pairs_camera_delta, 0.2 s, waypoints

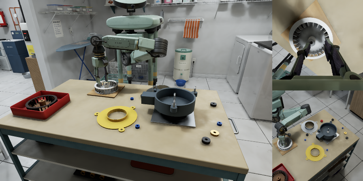R -219 -71 1049, 2 91 41, -80 26 -53, 45. Base. Camera 456, -3 -91 -42

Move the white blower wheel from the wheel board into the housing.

position x=+19 y=+0 z=+14 rotation rx=+0.7 ry=+0.8 rz=+0.1 | base forward=+0 left=+0 turn_left=+0.0
